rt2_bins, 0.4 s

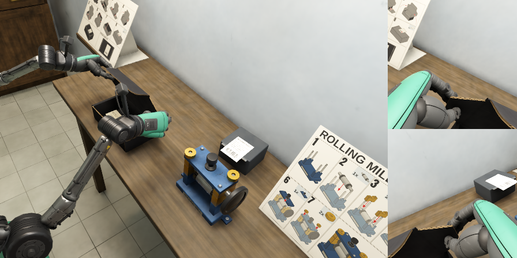R 709 -184 952, 45 68 -58, 83 -56 -1, 0, tips 14 39 123, 23 52 124, 6 57 125, -10 41 57, -21 41 52. L 696 90 953, 51 -63 -58, -78 -63 0, 0, tips 15 -39 124, 23 -51 125, 7 -57 125, -10 -42 57, -22 -41 51. Base. Camera 334 -767 1559, 49 53 -69, 78 -63 7

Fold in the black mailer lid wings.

0 116 136 126 127 128 81 255 128 128 128 128 128 128 128 127 128 128 129 127 128 129 127 117 119 127 128 127 175 255 128 128 128 129 128 129 128 129 127 127 127 128 128 128 128 128 128 128
